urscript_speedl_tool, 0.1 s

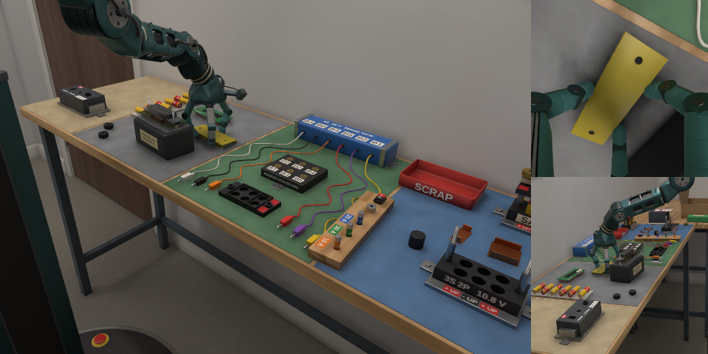R -138 454 1028, 0 100 0, -72 0 -70, 64, tips 0 -41 153, 34 20 152, -34 20 152. Base. Camera 1272, 1 49 87, 100 -2 0

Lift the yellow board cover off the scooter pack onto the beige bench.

speedl(in_tool([0.000, 0.000, 0.000, 0.00, 0.00, 0.00]), a=5)
rq_move(143)
set_thumb([0.000, -0.017, 0.001])
set_index([0.011, 0.005, 0.000])
set_middle([-0.011, 0.011, 0.002])
set_base([0.000, 0.000, 0.00])
